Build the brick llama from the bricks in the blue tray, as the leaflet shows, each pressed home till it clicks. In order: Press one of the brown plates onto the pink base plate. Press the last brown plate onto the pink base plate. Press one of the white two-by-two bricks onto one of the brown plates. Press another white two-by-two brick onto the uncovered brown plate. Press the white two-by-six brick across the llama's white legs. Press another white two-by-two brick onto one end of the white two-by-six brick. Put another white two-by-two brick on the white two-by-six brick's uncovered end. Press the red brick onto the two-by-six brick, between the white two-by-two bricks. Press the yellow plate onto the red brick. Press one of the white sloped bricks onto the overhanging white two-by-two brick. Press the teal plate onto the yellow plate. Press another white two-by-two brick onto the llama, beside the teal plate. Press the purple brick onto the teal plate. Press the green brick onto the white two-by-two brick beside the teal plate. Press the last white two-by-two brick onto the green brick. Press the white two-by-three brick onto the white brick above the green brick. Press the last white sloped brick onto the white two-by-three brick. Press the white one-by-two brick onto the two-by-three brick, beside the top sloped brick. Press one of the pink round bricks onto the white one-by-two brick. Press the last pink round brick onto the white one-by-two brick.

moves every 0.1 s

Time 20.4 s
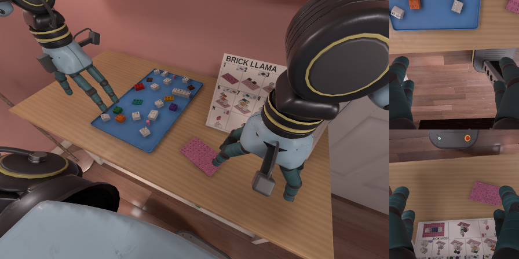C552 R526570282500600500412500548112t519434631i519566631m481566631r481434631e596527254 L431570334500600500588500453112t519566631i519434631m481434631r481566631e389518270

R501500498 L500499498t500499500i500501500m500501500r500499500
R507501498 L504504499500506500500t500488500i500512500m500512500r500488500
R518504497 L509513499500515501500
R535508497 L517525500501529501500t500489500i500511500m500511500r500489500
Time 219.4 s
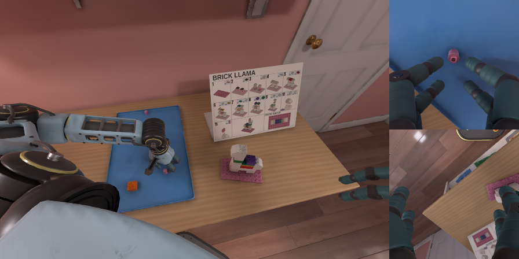C552 R588580269500600500412500548112t519434631i519566631m481566631r481434631e621544203 L470650323502600504407500537027t519522631i519479631m481479631r481522631e399571305

L500511499t500494500i500506500m500506500r500494500
Lt500496499i500504499m500504499r500496499
Lt500489496i500517494m500517494r500484494
Lt500495500i500505500m500505500r500496500
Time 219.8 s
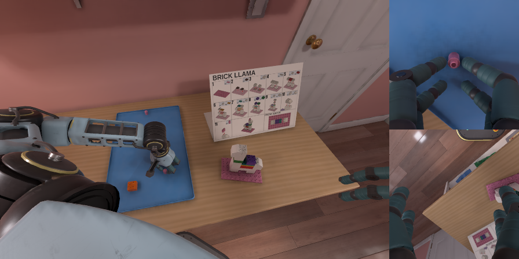C552 R588580269500600500412500548112t519434631i519566631m481566631r481434631e621544203 L470653323502600505407500537015t519516630i519484630m481484630r481516630e399572304

Lt500498501
Lt500504502i500496502m500499503r500501503
Lm500501501r500499501
Lt500498499i500503499m500502499r500499500
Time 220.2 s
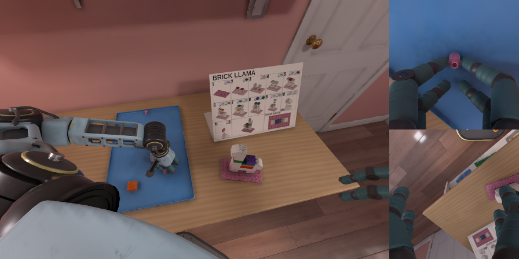C552 R588580269500600500412500548112t519434631i519566631m481566631r481434631e621544203 L470653323502600505407500537017t519517631i519484631m481488631r481513631e399572304

Lt500485495i500520492m500517492r500484493
Lt500476489i500533481m500529482r500471483
Lt500498499i500505498m500503499r500497499
Lt500489495i500519491m500512494r500487493
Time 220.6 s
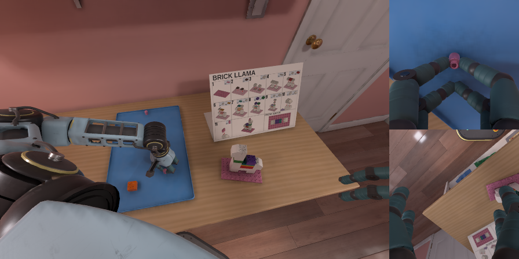C552 R588580269500600500412500548112t519434631i519566631m481566631r481434631e621544203 L470653323502600505407500537009t519513630i519487630m481496628r481506628e399572304

Lt500481490i500531481m500523485r500475484
Lt500478489i500533479m500527482r500472482
L499498499t500478488i500534477m500527480r500472480
L499487499t500477487i500535476m500528479r500471479
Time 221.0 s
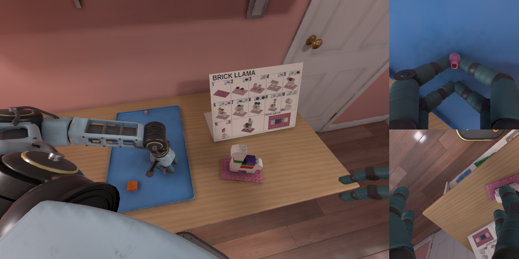C552 R588580269500600500412500548112t519434631i519566631m481566631r481434631e621544203 L470653323502600505407500537009t519513630i519488630m481496628r481506628e399572304

L503473500500501500500
L520460500500509500500e508497510
L540453499500519500500e523511519
L558452498500529501500t500478488
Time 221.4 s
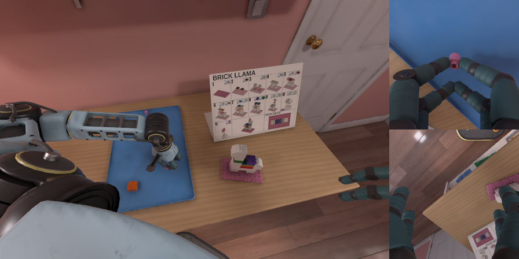C552 R588580269500600500412500548112t519434631i519566631m481566631r481434631e622544203 L476642323502600505411500545009t519513629i519488630m481496628r481506628e401571307

L569455498500534501500
L575457497500537501500
L576458496500538500500
L576458495500538500500
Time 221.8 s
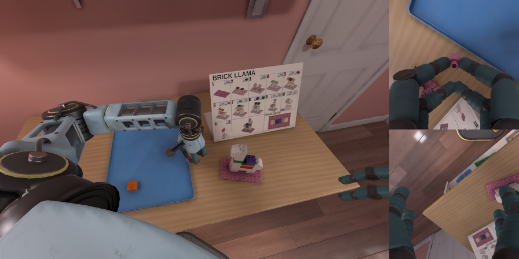C552 R588580269500600500412500548112t519434631i519566631m481566631r481434631e621544203 L500628323503600503436500577009t519513629i519488630m481496628r481506628e422581318

L575458494500538500500e579489528
L574459494500538499500e577471526
L572459495501538499500e574464519
L569461495501536499500e569462511
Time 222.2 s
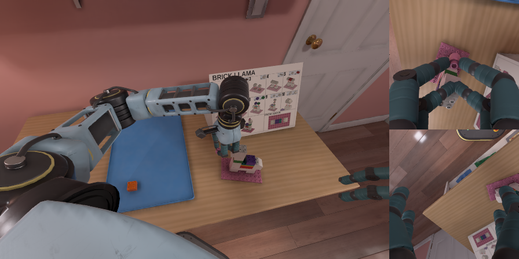C552 R588580269500600500412500548112t519434631i519566631m481566631r481434631e621544203 L525614321503600500476500597009t519513629i519488630m481496628r481506628e449575326

L564466495501534498500e561462504
L547483496501525498500
L529499498501516498500
L512506499
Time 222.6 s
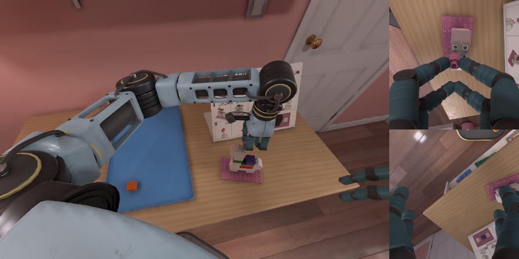C552 R588581269500600500412500548112t519434631i519566631m481566631r481434631e620544203 L543606320504600500509500600009t519513629i519488630m481496628r481506628e466566327

hold
Lt500480490i500533478m500526482r500474482
Lt500486494i500526486m500518489r500481489
Lt500492498i500518492m500510495r500489495
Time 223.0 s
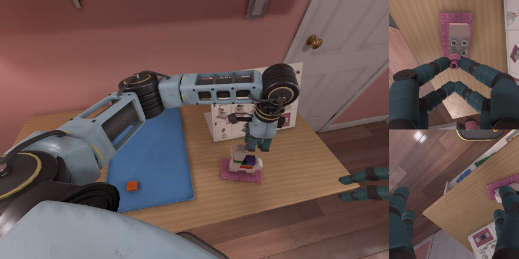C552 R588580269500600500412500548112t519434631i519566631m481566631r481434631e621544202 L545608320505600500511500599009t519513629i519488630m481496628r481506628e467566327

Lt500491497
hold
Li500517492r500488494
L497500500
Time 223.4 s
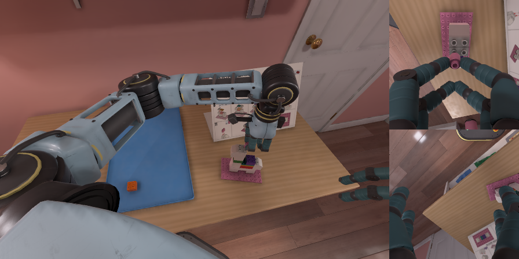C552 R588580269500600500412500548112t519434631i519566631m481566631r481434631e621544202 L545608320505600500511500599010t519514630i519488630m481495628r481507629e467566327

hold
hold
hold
L498505499499500497500
L498510499498500495500
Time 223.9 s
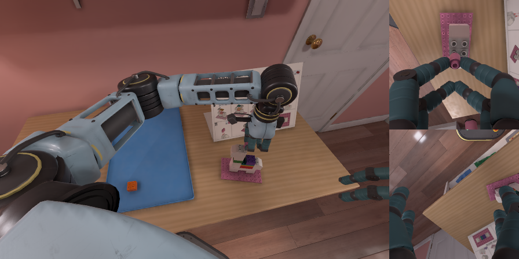C552 R588580269500600500412500548112t519434631i519566631m481566631r481434631e621544202 L544608320506600500511500599010t519514630i519488630m481495628r481507629e466566327

L498512499499500495500
L498510499499500497500
L499506500
L500504500
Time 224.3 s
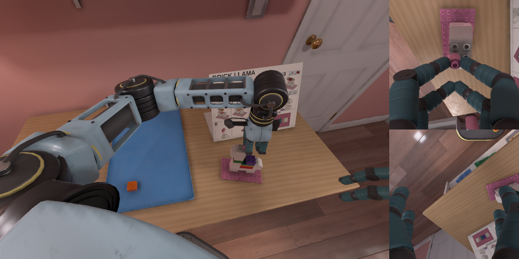C552 R588580269500600500412500548112t519434631i519566631m481566631r481434631e621544202 L544612320510599498511501599010t519514630i519488630m481495628r481507629e464569327

L500502499
L499501498
L499501499
L499501500t500488495i500519491m500513493r500486493
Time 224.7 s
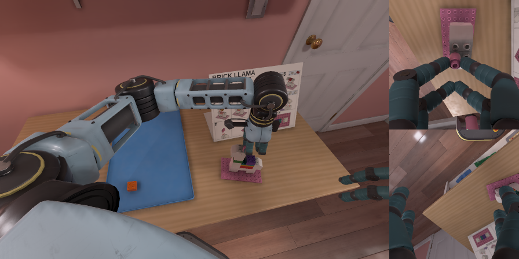C552 R588580269500600500412500548112t519434631i519566631m481566631r481434631e621544202 L544612320510599498511501599010t519514630i519488630m481495628r481507629e464569327

Lt500485494i500523488m500516491r500483490
L499502498t500483492i500526485m500520488r500479487
L499504499t500481491i500530482m500523485r500476484
L499506499t500479489i500532479m500526482r500473482
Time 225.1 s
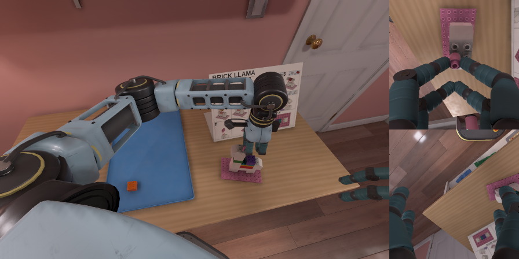C552 R588580269500600500412500548112t519434631i519566631m481566631r481434631e621544203 L544613320510599498511501599009t519513630i519488630m481496628r481506628e464569327

L499507500t500477487i500535475m500529478r500470478
L499507499i500535476
Lt500477488m500528479
hold
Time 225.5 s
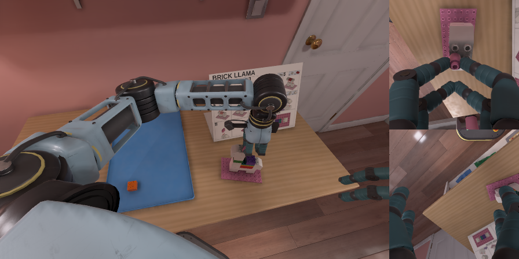C552 R588580269500600500412500548112t519434631i519566631m481566631r481434631e621544203 L545614320510600498511501599008t519513629i519489630m481496628r481506628e464570327

hold
L499503500t500488495i500519490m500516491r500484491
L498500500t500501500i500501500m500501500r500501500
L498499500t500502500i500498500m500498500r500502500
L497498500t500504500i500496500m500496500r500504500
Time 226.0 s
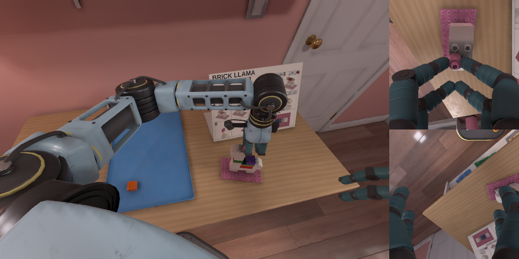C552 R588581269500600500412500548112t519434631i519566631m481566631r481434631e621544203 L544613320510600498511501599013t519516629i519486630m481494629r481508629e464569327

L495488502500499500500t500506500i500493500m500489500r500509500
L490477506501496500500t500508501i500492500m500487501r500510501
L472478521502487501500t500504501i500494501m500488502r500510502
L453488537503477501500t500501501i500497501m500492502
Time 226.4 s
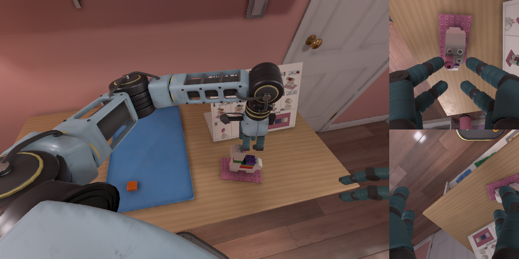C552 R588580269500600500412500548112t519434631i519566631m481566631r481434631e621544203 L539608324509600500502499600027t519522630i519479630m481482630r481518630e460567328

L438498550503470502500t500499501r500504501
L431505555503467502500
L429508556504467501500
L429509556505466501500r500501500
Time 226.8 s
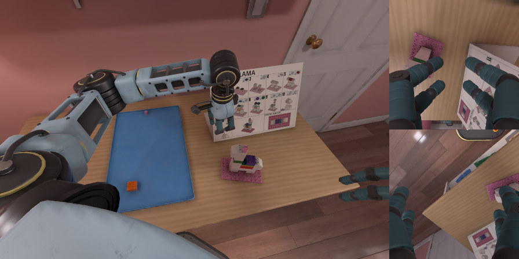C552 R588580268500600500412500548112t519434631i519566631m481566631r481434631e621544202 L517609342507599507465496594027t519521631i519479631m481479631r481521631e441567328

L428509555505466500500
L428509555505466500500m500499500
L427508555506467499500
L427508554506467498500
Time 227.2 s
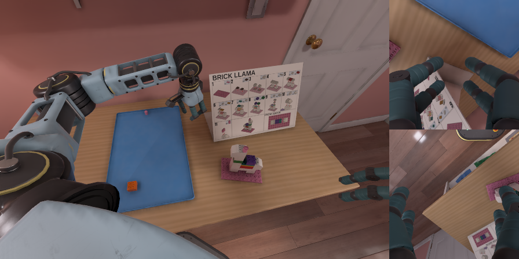C552 R588580269500600500412500548112t519434631i519566631m481566631r481434631e621544202 L493612361504599515432491573027t519521631i519479631m481479631r481521631e423565324

L426508554506467498500
L426508553506467497500
L426508552507467496500
L426507552508467496500
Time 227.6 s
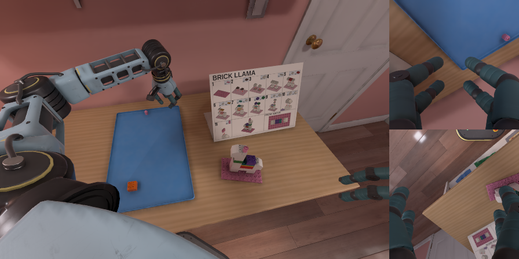C552 R588580269500600500412500548112t519434631i519566631m481566631r481434631e621544202 L468615380501597522409491541026t519521631i519479631m481478631r481521631e411563318

L426507552508467495500
L427509551508468494500
L430519547508469494500
L437531542508472494500e501505500
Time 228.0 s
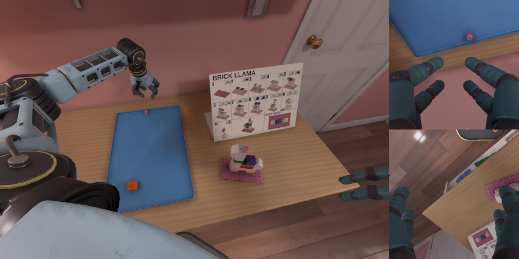C552 R588580269500600500412500548112t519434631i519566631m481566631r481434631e621544202 L443620397497596529400496504026t519521631i519479631m481478631r481521631e407562315

L452548531506478496500e507511502
L468559521505485497500
L484557510
L493545504
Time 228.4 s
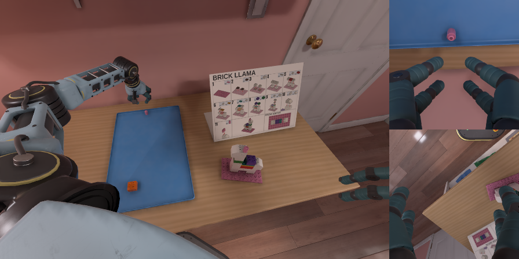C552 R588580269500600500412500548112t519434631i519566631m481566631r481434631e621544202 L432638405496594533401500487026t519521631i519479631m481478631r481521631e410567316

L498527499
L501513498
hold
hold
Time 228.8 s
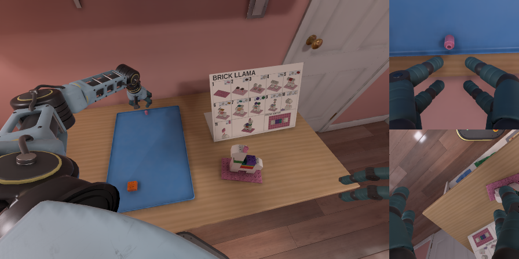C552 R588580269500600500412500548112t519434631i519566631m481566631r481434631e621544202 L432643405495594534401500487026t519521631i519479631m481478631r481521631e411569316

hold
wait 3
L502499498
hold
hold
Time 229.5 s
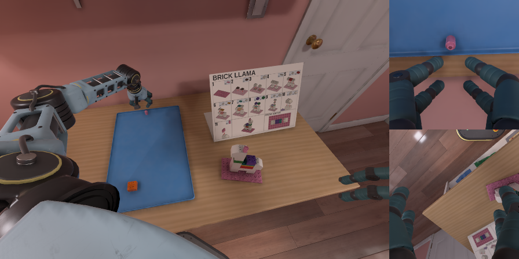C552 R588580269500600500412500548112t519434631i519566631m481566631r481434631e621544202 L433643405495594534401500487026t519521631i519479631m481478631r481521631e411569316

hold
L502507499
L504516499
L504522498
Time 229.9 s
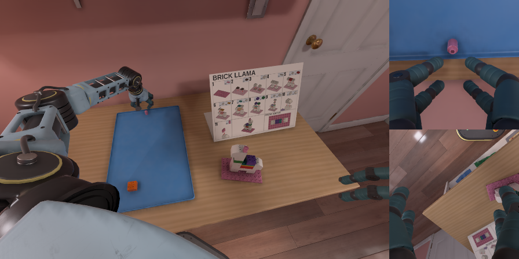C552 R588580269500600500412500548112t519434631i519566631m481566631r481434631e621544202 L434646405495594534401500487026t519521631i519479631m481478631r481521631e413570317

L502522499
L501516499
L500510499t500494500i500506500m500505500r500495500
Lt500496499i500503499m500503499r500497499
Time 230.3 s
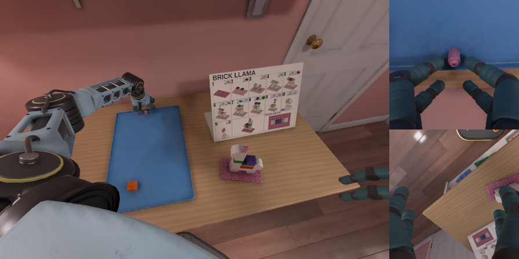C552 R588580269500600500412500548112t519434631i519566631m481566631r481434631e621544202 L434652405495594534401500487022t519519631i519481631m481480631r481520631e415573317

Lt500489496i500516494m500516494r500484494
Lt500495500i500505500m500504500r500496500
Lt500498501i500502501
Lt500504502i500495502m500499503r500502503
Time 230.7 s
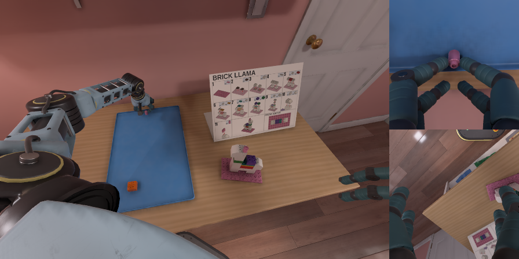C552 R588580269500600500412500548112t519434631i519566631m481566631r481434631e621544202 L434652405495594534401500487013t519515631i519485631m481486630r481514630e415573317

Lm500501502r500499502
L500500499t500503500m500503501r500497501
Lt500492498i500510497m500508497r500492497
Lt500481492i500526488m500521488r500479488
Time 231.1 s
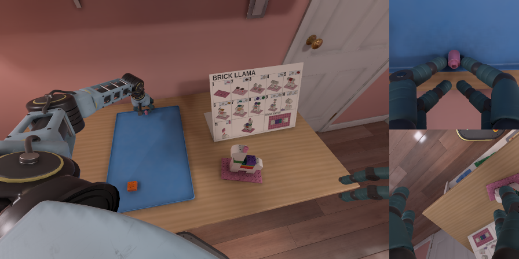C552 R588580269500600500412500548112t519434631i519566631m481566631r481434631e621544202 L434652405495594534401500487013t519514631i519485630m481491630r481509630e415573317

Lt500495500i500504500m500501500r500499500
Lt500495498i500508497m500505498r500495498
Lt500486494i500522489m500518491r500482491
Lt500478488i500534479m500530480r500470480
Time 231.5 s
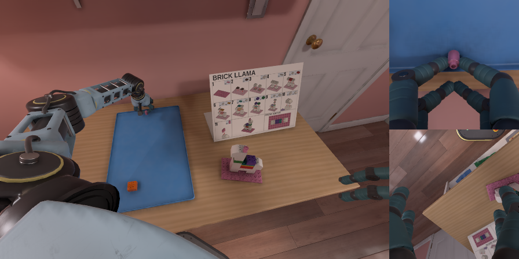C552 R588580269500600500412500548112t519434631i519566631m481566631r481434631e621544202 L434652405495594534401500487010t519512630i519486630m481495628r481505628e415573317

L500496499t500478487i500534478m500529479r500471479
L500484498t500478487i500535477m500530478r500470478
L504470496499503501500t500477487i500536476
L524461484495519506500m500531478r500469478
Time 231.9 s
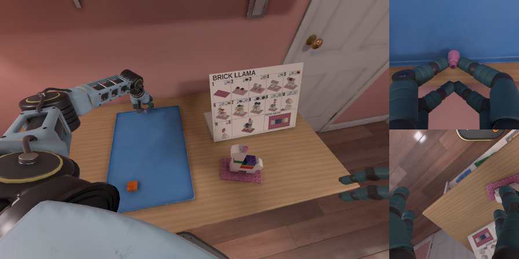C552 R588580269500600500412500548112t519434631i519566631m481566631r481434631e621544202 L435646404495594533401499489009t519511629i519487630m481495628r481505628e413572317

L547459471491537511500t500478488
L566464458487551514500
L575470451485558515500
L578474447485560514500
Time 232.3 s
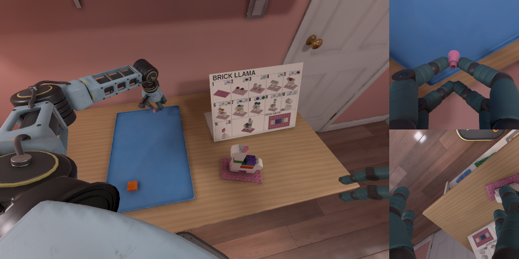C552 R588580269500600500412500548112t519434631i519566631m481566631r481434631e621544203 L456635390496597522412486545009t519511629i519487630m481495629r481505629e412568318

L578475445484562512500
L576475443484562509500e529497517
L575475442484563507500
L573474441484563504500
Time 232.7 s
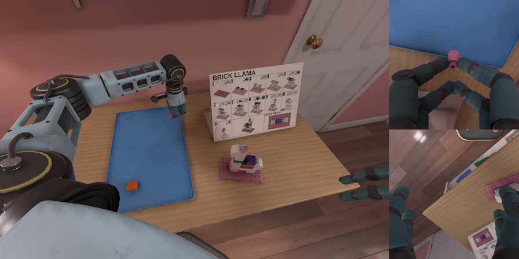C552 R588580269500600500412500548112t519434631i519566631m481566631r481434631e621544202 L482627371496600508466491594009t519511629i519487630m481495629r481505629e420567322

L572473440484564502500
L570472440484564500500
L568472440484564497500
L566471441484564495500
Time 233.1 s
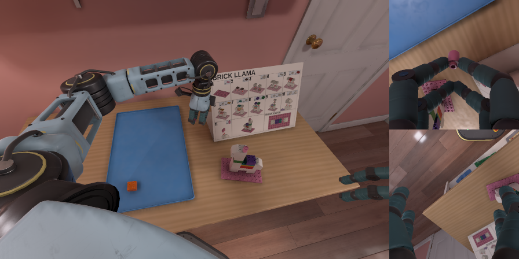C552 R588580269500600500412500548112t519434631i519566631m481566631r481434631e621544202 L502619354496600494530507595009t519511629i519487630m481495629r481505629e434566327

L564471442484563492500
L563470443484562489500
L561470444484561487500
L558472447484560485500e555488498
